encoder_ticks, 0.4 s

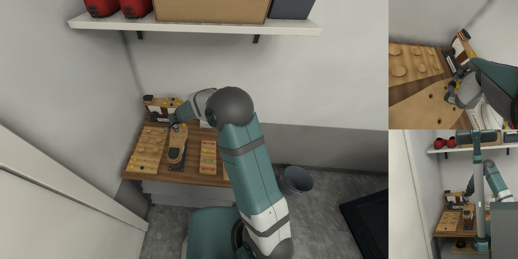R joints -33 37 101 5 0, 566 345 152, 0 0 -100, 84 54 0, 7, tips 18 31 107, 18 61 108, 7 44 63. Torso joints 652. Base. Head 5 50. Camera 16 180 813, 64 6 -77, 9 -100 0
1674,2467,3200,2102,2048,7,18,31,107,18,61,108,7,44,63,652,0,0,2048,2105,2618

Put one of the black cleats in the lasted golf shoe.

1674,2474,3201,2095,2048,0,18,42,101,20,49,101,7,45,63,652,0,0,2048,2106,2618
